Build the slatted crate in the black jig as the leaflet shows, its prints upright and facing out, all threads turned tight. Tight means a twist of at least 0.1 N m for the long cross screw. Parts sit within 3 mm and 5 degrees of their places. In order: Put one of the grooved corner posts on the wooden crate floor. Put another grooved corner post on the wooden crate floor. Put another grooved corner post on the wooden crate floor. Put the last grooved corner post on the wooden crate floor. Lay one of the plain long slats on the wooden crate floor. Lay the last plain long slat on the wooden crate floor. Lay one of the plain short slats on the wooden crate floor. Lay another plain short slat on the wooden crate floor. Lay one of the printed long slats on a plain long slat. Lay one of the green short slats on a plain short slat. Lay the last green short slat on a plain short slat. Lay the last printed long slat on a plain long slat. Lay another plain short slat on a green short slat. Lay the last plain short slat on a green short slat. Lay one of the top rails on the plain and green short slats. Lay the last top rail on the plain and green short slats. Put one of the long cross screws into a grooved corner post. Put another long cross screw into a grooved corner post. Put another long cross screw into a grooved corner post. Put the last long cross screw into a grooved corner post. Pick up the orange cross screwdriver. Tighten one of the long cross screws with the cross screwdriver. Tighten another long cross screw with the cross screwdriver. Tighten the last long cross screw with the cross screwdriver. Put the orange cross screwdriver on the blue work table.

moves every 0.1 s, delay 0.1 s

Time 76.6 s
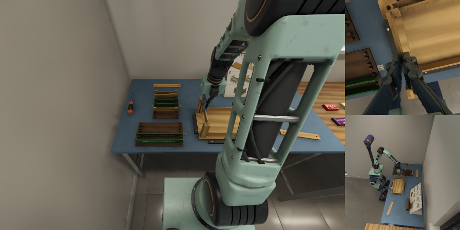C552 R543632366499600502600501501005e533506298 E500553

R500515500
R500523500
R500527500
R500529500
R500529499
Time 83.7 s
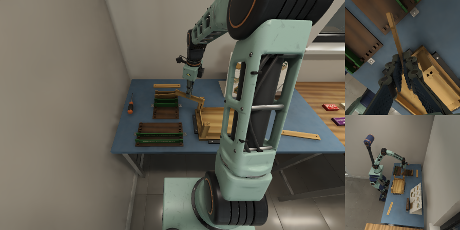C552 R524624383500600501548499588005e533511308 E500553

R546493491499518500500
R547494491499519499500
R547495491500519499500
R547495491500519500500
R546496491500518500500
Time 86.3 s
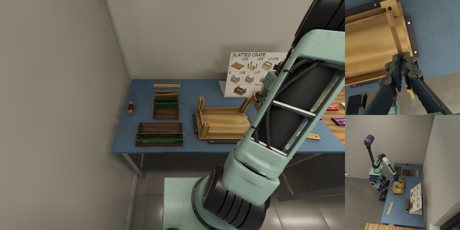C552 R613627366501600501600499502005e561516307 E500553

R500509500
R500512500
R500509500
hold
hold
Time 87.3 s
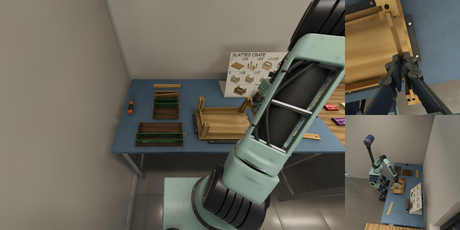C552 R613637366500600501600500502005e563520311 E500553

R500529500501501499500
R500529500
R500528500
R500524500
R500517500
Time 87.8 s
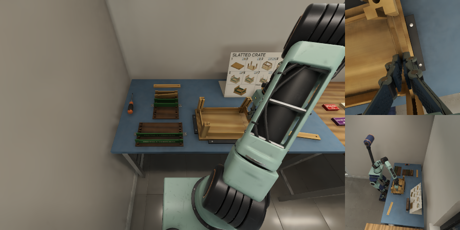C552 R613653366501600501600499501005e567526316 E500553

R500508499
hold
hold
hold
R500500500500500500514
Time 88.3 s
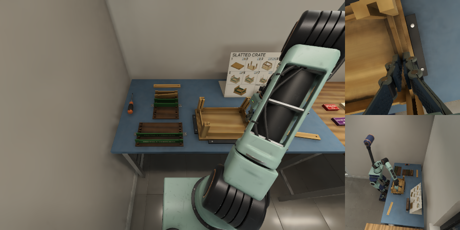C552 R613658366501600501600499501005e568528318 E500553

hold
hold
hold
R500498500
R500490500
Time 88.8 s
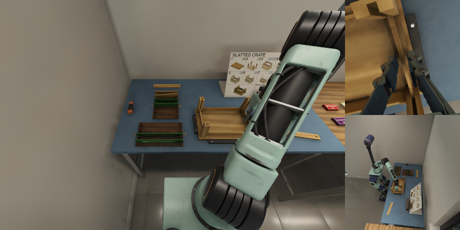C552 R613658366501600501600499501020e568528318 E500553

R499479501500499500503
R491467501500498500500
R480460502500496500500
R465464503500492501500
R454474504499488501500
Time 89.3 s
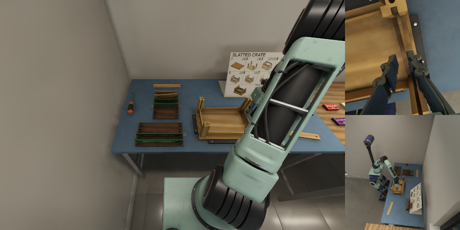C552 R609645367501600502600498504020e563521312 E500553

R449484505499485500500
R446490504499484500500
R448496502499483501500
R448498502499481501500
R449499500500481500500
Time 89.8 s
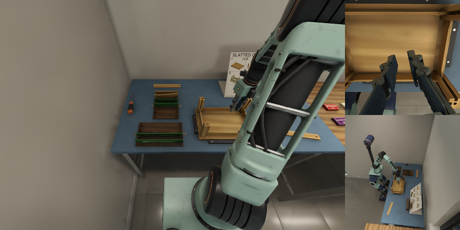C552 R582636368501600501595499531023e551512305 E500553

R448500498500481500500
R450500496500481501500
R451501495499481501500
R452501493499482501500
R451501491500482501500
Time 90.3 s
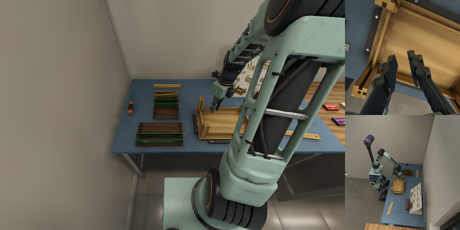C552 R554636367501600501578499563023e542508301 E500553

R451501488500481500500
R452502485500481500500
R453502484499481500500
R453502482499481501500
R454503480500481501500
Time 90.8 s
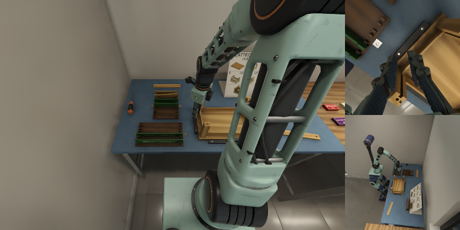C552 R528637360501600501551499586023e534506297 E500553

R455504478500481501500
R455504477500482500500
R454505475499482500500
R454507473499483500500
R454509472500486501500
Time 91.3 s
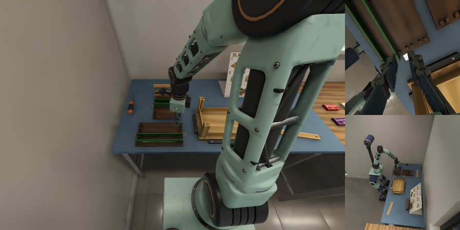C552 R503639348501600501518499598023e528504293 E500553

R456512472500489501500e481502501
R461515475499492501500
R472517482499495500500
R484516489
R493510495
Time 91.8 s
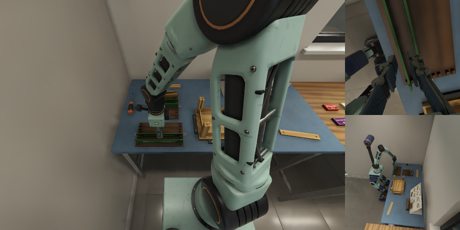C552 R482646334501600501499499600023e518506295 E500553

R498503499500500501500
hold
hold
R500506500
R500514500501500500500
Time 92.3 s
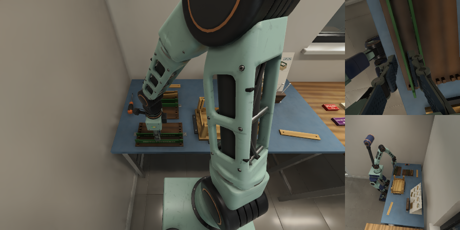C552 R480649333500600500499500600023e517507297 E500553

R500521499
R501524499501500500500
R501521500
R500516500
R500508500
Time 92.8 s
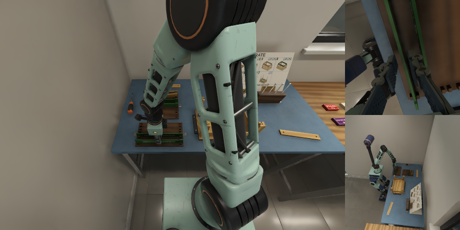C552 R480659333500600501499499600023e511512303 E500553

hold
hold
R500500500500500500477
hold
hold
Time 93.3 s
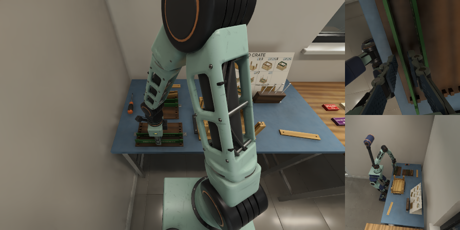C552 R480661333500600502499498600020e510513305 E500553

hold
hold
hold
hold
hold
R500490500
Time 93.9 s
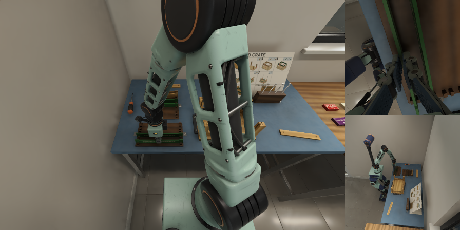C552 R480661333500600502499498600005e510513305 E500553

R500479500
R502465501
R504456502
R510451506
R517451511
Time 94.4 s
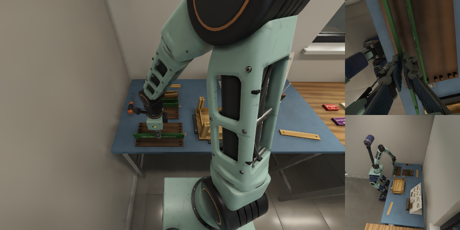C552 R482645333500600502499498600005e518506295 E500553

R525457517
R533463521
R540470524
R543477525
R546484524
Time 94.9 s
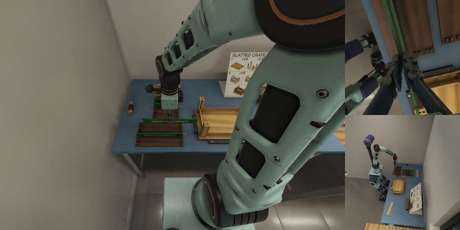C552 R498624344500600502499498600005e528500280 E500553

R549488522
R551492518
R553495514
R554498509
R555499504499500499500
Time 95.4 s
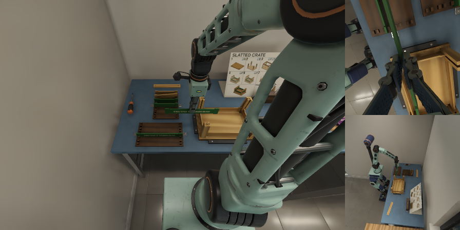C552 R525619354500600501499499600005e533500280 E500553

R555500498
R555500494
R554500490
R553500487
R553500484
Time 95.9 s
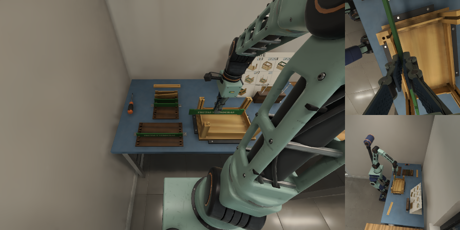C552 R555619351500600500499500600005e538500280 E500553

R550501483
R542506485
R531512489
R517516494
R505515498
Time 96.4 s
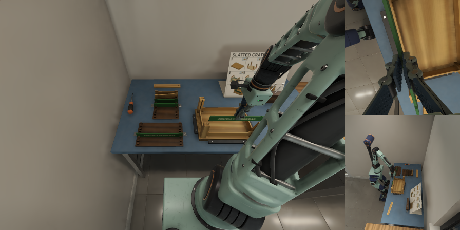C552 R578623344500600500499500600005e543501281 E500553

R500509499
hold
hold
hold
R501503500499500500500
